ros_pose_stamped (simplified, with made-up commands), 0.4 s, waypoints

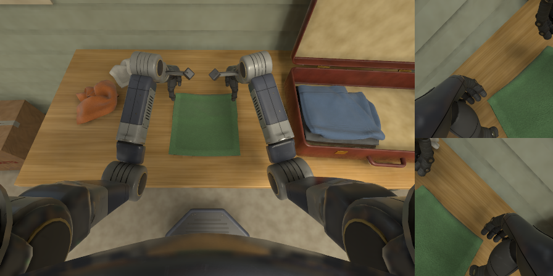R 591 -90 924, -4 0 -100, 99 16 -4, 59, tips 15 10 124, 21 84 125, 4 84 126, -13 84 122, -28 87 110. L 591 121 924, -4 -1 -100, -99 15 4, 59, tips 15 -10 125, 21 -84 125, 4 -84 126, -13 -85 122, -27 -87 109. Base. Head 0 63. Camera 98 0 1496, 45 0 -89, 0 -100 0
right_pose: {position: {x: 0.5907, y: -0.0901, z: 0.9236}, orientation: {x: -0.647, y: -0.762, z: 0.011, w: 0.015}}
right_gripper: {position: 0.0594}
right_thumb: {thumb_x: 0.0147, thumb_y: 0.0098, thumb_z: 0.1244}
right_index: {index_x: 0.0210, index_y: 0.0842, index_z: 0.1254}
right_middle: {middle_x: 0.0036, middle_y: 0.0842, middle_z: 0.1255}
right_ring: {ring_x: -0.0128, ring_y: 0.0844, ring_z: 0.1217}
right_little: {little_x: -0.0279, little_y: 0.0870, little_z: 0.1096}
left_pose: {position: {x: 0.5915, y: 0.1214, z: 0.9243}, orientation: {x: 0.650, y: -0.759, z: -0.010, w: 0.018}}
left_gripper: {position: 0.0588}
left_thumb: {thumb_x: 0.0148, thumb_y: -0.0102, thumb_z: 0.1245}
left_index: {index_x: 0.0211, index_y: -0.0842, index_z: 0.1254}
left_middle: {middle_x: 0.0037, middle_y: -0.0839, middle_z: 0.1256}
left_ring: {ring_x: -0.0129, ring_y: -0.0846, ring_z: 0.1218}
left_little: {little_x: -0.0275, little_y: -0.0871, little_z: 0.1092}
base: {forward: 0.0000, left: 0.0000, turn_left: 0.000}
head: {pan: 0.000, tilt: 1.099}

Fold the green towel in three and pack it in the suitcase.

right_pose: {position: {x: 0.5309, y: -0.0905, z: 0.9297}, orientation: {x: -0.648, y: -0.762, z: 0.002, w: 0.006}}
right_gripper: {position: 0.0654}
right_thumb: {thumb_x: 0.0147, thumb_y: 0.0068, thumb_z: 0.1244}
right_index: {index_x: 0.0210, index_y: 0.0872, index_z: 0.1254}
right_middle: {middle_x: 0.0036, middle_y: 0.0872, middle_z: 0.1255}
right_ring: {ring_x: -0.0128, ring_y: 0.0874, ring_z: 0.1217}
right_little: {little_x: -0.0269, little_y: 0.0877, little_z: 0.1097}
left_pose: {position: {x: 0.5319, y: 0.1221, z: 0.9304}, orientation: {x: 0.651, y: -0.759, z: -0.003, w: 0.005}}
left_gripper: {position: 0.0647}
left_thumb: {thumb_x: 0.0148, thumb_y: -0.0072, thumb_z: 0.1245}
left_index: {index_x: 0.0211, index_y: -0.0872, index_z: 0.1254}
left_middle: {middle_x: 0.0037, middle_y: -0.0869, middle_z: 0.1256}
left_ring: {ring_x: -0.0129, ring_y: -0.0876, ring_z: 0.1218}
left_little: {little_x: -0.0275, little_y: -0.0886, little_z: 0.1091}
